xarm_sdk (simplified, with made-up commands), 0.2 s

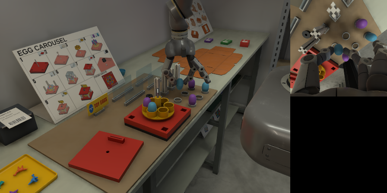R 513 -283 895, -2 -3 -100, -73 -68 3, 24, tips 0 -25 176, 30 105 171, 0 22 178, -30 105 171. Base. Camera 87 510 1314, 53 -70 -48, -81 -59 -4
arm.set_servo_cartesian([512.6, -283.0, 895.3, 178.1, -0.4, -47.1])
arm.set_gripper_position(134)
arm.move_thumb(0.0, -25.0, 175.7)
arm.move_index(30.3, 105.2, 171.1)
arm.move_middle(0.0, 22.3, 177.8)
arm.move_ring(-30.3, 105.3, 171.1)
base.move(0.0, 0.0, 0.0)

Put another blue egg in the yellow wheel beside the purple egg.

arm.set_servo_cartesian([517.9, -237.7, 910.2, 178.2, 0.1, -50.6])
arm.set_gripper_position(50)
arm.move_thumb(0.0, -19.3, 174.0)
arm.move_index(30.3, 97.2, 175.1)
arm.move_middle(0.0, 13.4, 174.9)
arm.move_ring(-30.3, 97.3, 175.1)
